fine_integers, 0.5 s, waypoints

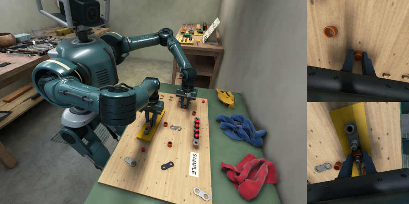R 346 -53 904, 0 -1 -100, -99 10 0, 26. L 499 145 877, 0 0 -100, -99 10 0, 20. Base. Camera 492 -609 1444, -19 78 -59, 97 24 1
34584,-5255,90396,20969,-23273,87,2644,49894,14543,87699,21043,-23325,-3,1970,0,0,0

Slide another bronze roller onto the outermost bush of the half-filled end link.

37999,-8284,97901,21008,-23308,-23,3144,49250,13950,89341,21048,-23329,30,0,-14,-5,0
